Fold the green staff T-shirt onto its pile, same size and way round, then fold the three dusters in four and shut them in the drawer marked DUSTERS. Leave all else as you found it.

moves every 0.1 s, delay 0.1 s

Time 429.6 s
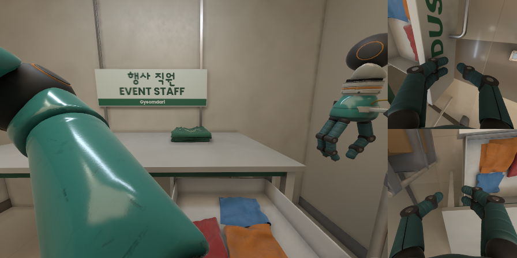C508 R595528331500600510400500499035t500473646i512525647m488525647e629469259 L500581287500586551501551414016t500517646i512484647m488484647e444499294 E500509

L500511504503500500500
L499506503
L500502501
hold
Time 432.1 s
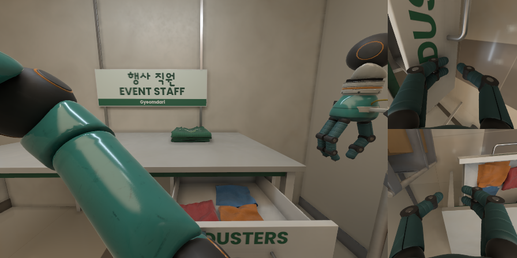C508 R595528331500599510400500499035t500473646i512525647m488525647e629469259 L500586313499576565501565424015t500517646i512485647m488485647e444498294 E500509

L500498524503500500500
L500498524503500500500m500492502
L500498524504500500500
L500498524504500500500
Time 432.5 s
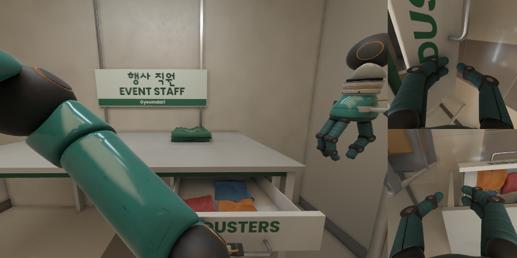C508 R595528331500599510400500499035t500473646i512525647m488525647e629469259 L500587321499573569500569427015t500517646i512485647m488485647e444498295 E500509

L500498525503500500500
L500498525503500500500
L500498524503500500500m500492501
L500498524503500500500
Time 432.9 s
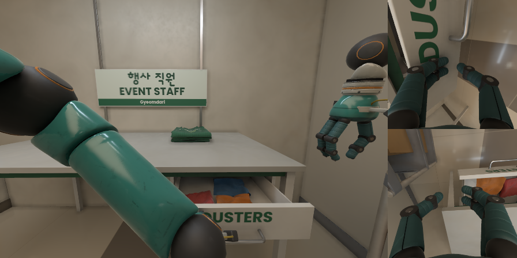C508 R595528331500599510400500499035t500473646i512525647m488525647e629469259 L500587329499570572501572430016t500517646i512485647m488485647e444498295 E500509

L500498524503500500500
L500498524503500500500i500494501
L500498523503500500500m500491502
L500498524503500500500
